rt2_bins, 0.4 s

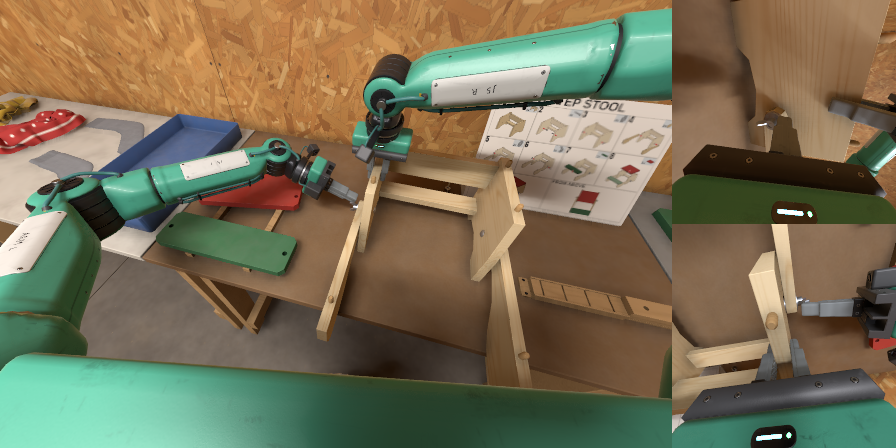R 593 -63 165, 17 -4 -98, 23 97 0, 19. L 579 -8 100, -20 -90 -38, -26 -32 91, 0. Base. Camera 132 5 537, 63 4 -77, 6 -100 0

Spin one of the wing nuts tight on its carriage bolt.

0 128 128 128 128 128 128 255 111 132 119 128 128 128 255 128 128 128
